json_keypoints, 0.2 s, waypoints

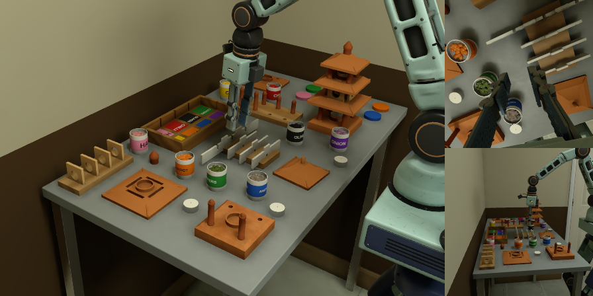R 515 -25 150, 7 0 -100, -18 -98 -1, 33. Base. Camera -94 974 748, 47 -72 -51, -82 -56 4
{"arm": {"points": [506.8, -24.2, 269.8, 519.9, 1.4, 150.4, 510.5, -50.6, 149.9]}, "base": [0.0, 0.0, 0.000]}

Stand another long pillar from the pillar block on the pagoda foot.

{"arm": {"points": [525.8, -75.4, 265.6, 542.4, -51.3, 146.3, 530.3, -102.8, 145.9]}, "base": [-0.1, -0.2, 0.000]}
